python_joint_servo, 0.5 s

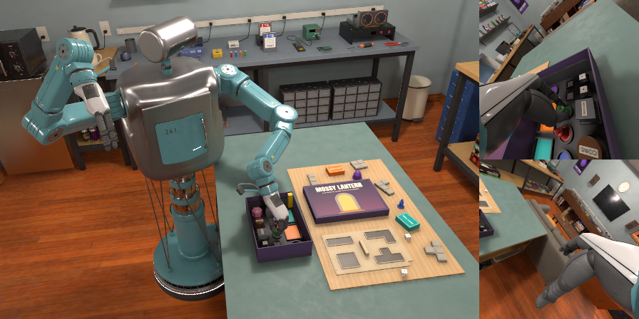R joints 114 45 -50 92 76 -115 38, 489 -287 474, 0 0 -100, 100 0 0, 96, tips 15 -12 123, 21 106 124, 4 106 125. L joints 75 27 -82 80 36 -69 74, 621 146 28, 1 -4 -100, -98 -21 0, 2, tips 16 -34 124, 17 -57 125, 7 -45 63. Torso joints 308. Base. Camera 1437 -329 958, -76 33 -56, 44 90 -6
right.servo_j([1.990, 0.791, -0.877, 1.605, 1.319, -2.003, 0.672])
right.gripper.move(0.096)
right.move_thumb(0.015, -0.012, 0.123)
right.move_index(0.021, 0.106, 0.124)
right.move_middle(0.004, 0.106, 0.125)
left.servo_j([1.303, 0.464, -1.439, 1.396, 0.625, -1.197, 1.297])
left.gripper.move(0.002)
left.move_thumb(0.016, -0.034, 0.124)
left.move_index(0.017, -0.057, 0.125)
left.move_middle(0.007, -0.045, 0.063)
torso.move(0.308)
base.move(0.000, 0.000, 0.000)

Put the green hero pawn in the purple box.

left.servo_j([1.302, 0.463, -1.439, 1.392, 0.625, -1.195, 1.296])
left.gripper.move(0.012)
left.move_thumb(0.015, -0.026, 0.124)
left.move_index(0.016, -0.066, 0.126)
left.move_middle(0.007, -0.045, 0.065)
